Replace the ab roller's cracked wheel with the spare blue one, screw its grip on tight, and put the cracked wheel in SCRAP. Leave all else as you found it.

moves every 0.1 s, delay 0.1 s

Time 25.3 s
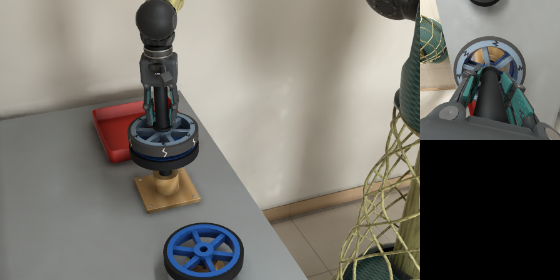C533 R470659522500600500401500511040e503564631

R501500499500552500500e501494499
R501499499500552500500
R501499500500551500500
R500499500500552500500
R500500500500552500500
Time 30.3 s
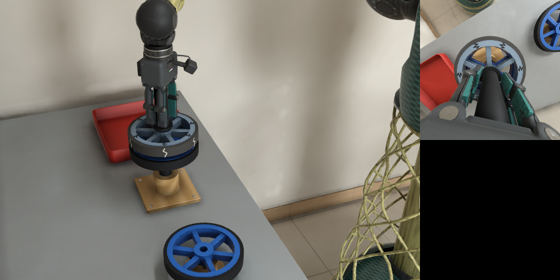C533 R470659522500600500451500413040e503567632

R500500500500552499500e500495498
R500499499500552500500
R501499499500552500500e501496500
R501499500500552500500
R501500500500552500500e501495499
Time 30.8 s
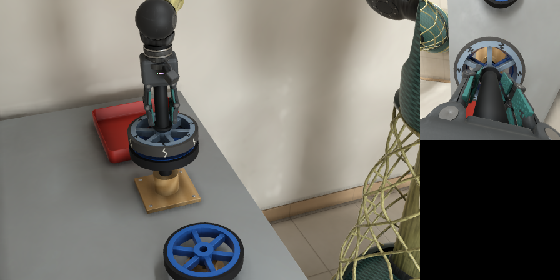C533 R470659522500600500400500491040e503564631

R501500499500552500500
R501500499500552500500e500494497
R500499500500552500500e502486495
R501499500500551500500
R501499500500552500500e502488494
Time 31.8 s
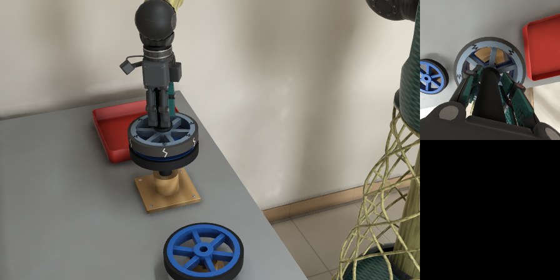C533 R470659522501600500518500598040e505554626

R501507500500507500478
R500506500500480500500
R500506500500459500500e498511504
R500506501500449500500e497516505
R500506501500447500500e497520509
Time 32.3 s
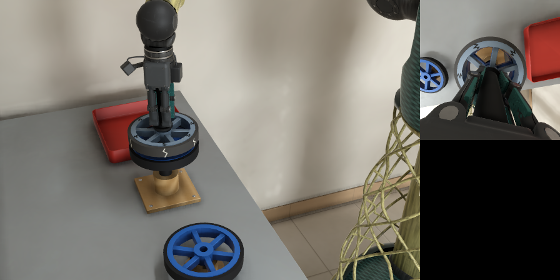C533 R471659521500600500506500600029e505554626

R500506500500447500500e496519506
R500506500500447500500e497515505
R500506500500447500500e498511504
R500506501500447501500e499510503
R500506501500447501500e499509503
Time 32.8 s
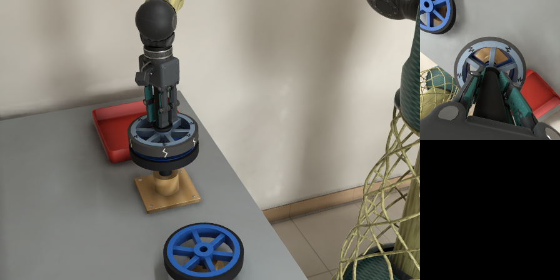C533 R470659521500600500421500561029e504561629

R500506500500447501500e499508503
R500506500500447501500e499506502
R500506500500447501500e499508502
R500506500500447501500e499509503
R500506501500446501500e499508503
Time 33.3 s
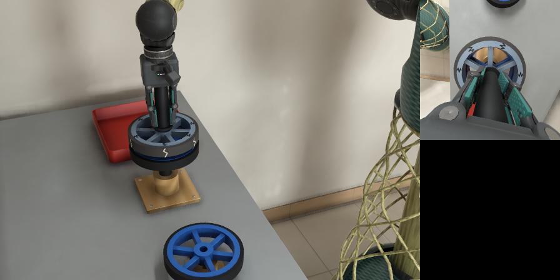C533 R471659521500600500405500470029e503564630

R500506501500447500500e499507503
R500506500500447500500e499507502
R500506500500447501500e499507501
R500506500499447501500e500507503
R500506501499447500500e500507503
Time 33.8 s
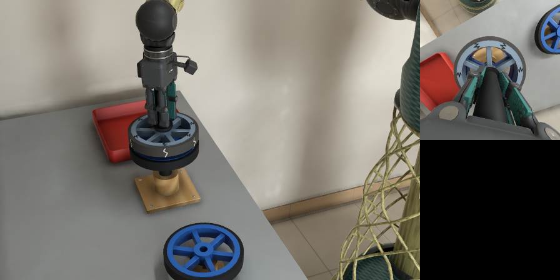C533 R471659521500600501471501404029e503567631

R500506500499447500500e500507504
R500506500500447500500e499507503
R500506500500446500500
R500506501499450500511
R500502501499468500500
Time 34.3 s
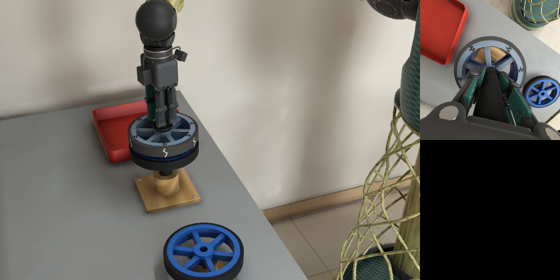C533 R470659521500600501555501416029e503568632

R500499500
R500498500
hold
hold
hold
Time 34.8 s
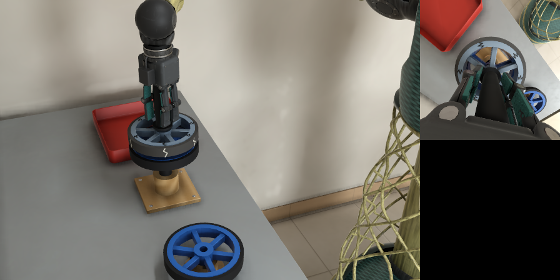C533 R470658522500600500576500435040e503569633

hold
hold
hold
R501499499500521500500e500501500
R501500499500543500500
R501500500500551500500
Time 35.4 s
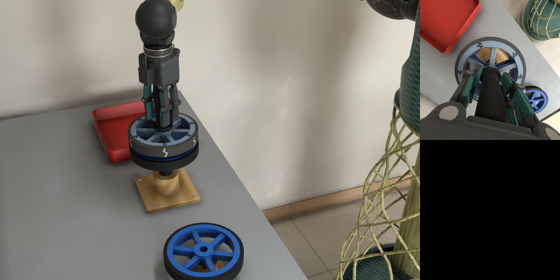C533 R470658522500600500568500426040e503569633

R501499500500551500500e500496498
R501499500500552500500
R500500500500552500500e500497499
R500500499500552500500
R501500499500552500500e500496498
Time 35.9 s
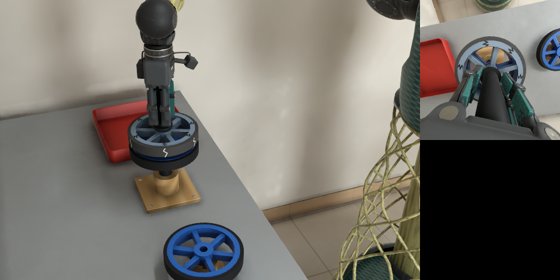C533 R470658522500600500487500401040e503567632

R501499499500551500500
R501499500500551500500e501496499
R500499500500552500500
R501500500500552500500e500497498
R501500499500552500500
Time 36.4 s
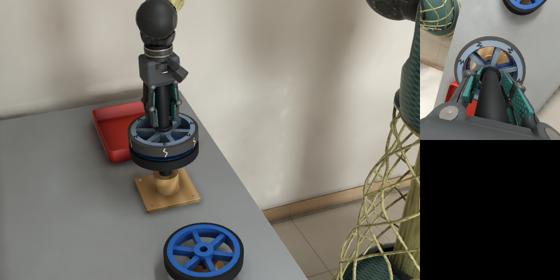C533 R470658522500600500407500463040e504564631

R501500500500551500500
R500499500500551500500e501494498
R501499499499552500500
R501500499499552500500e502485494
R501499500500552500500
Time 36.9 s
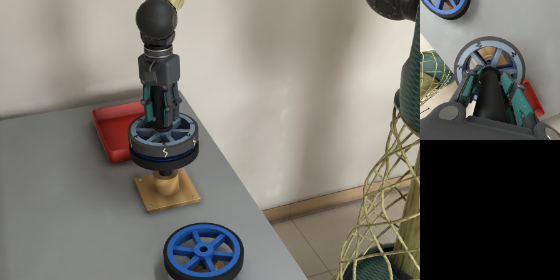C533 R470659522500600500417500555040e504561630

R500499499500552500500e501489494
R501499499500551499500
R500500500500551499500e501491495
R500500500500551500500
R501500499500548500500e502490495
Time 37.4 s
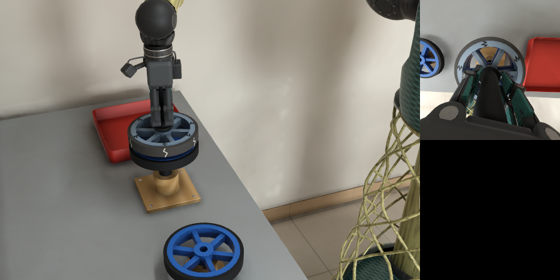C533 R470659522500600500499500600040e505554627

R502502499500531500500
R501506500500508500478
R500506501500480500500e498507502
R500506501500459500500e497512505
R500506500500449500500e497514506
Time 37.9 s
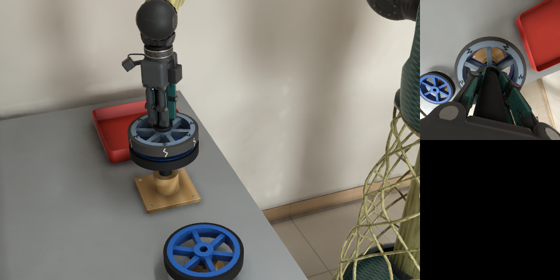C533 R471659522500600500532500595027e505552625

R500506500500446500500e497514505
R500505500500446500500e497521509
R500505501500446500500e497520508
R500505501500447500500e498514506
R500505500500447501500e498509502
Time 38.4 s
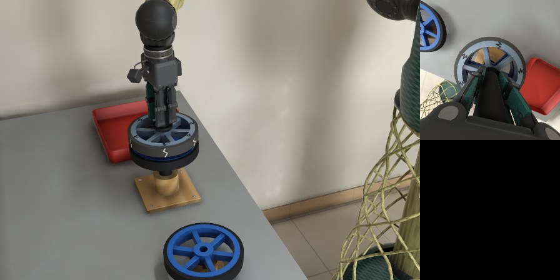C533 R470659522500600500442500581027e504560629

R501505500500447501500e499509503
R500505500500447501500e499509503
R500505500500447500500e499508504
R500506500500447500500e499507504
R500505500500447501500e499507503
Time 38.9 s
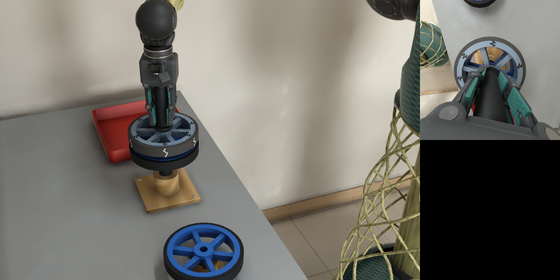C533 R470659521500600500400500498027e503563630

R500505500500447501500e499508503
R500506501500446500500e499508502
R500506501500446500500e500507504
R500506500500447500500e499507502
R500506500500447500500
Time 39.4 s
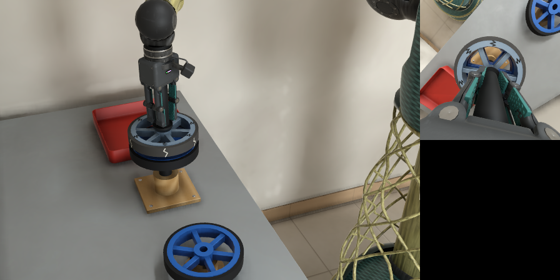C533 R470659522500600500445500416027e503566631

R500506500500447500500
R500505501500446500500
R500505501500446500500e500508505
R501505501500447500500e499510503
R501504501500451500500
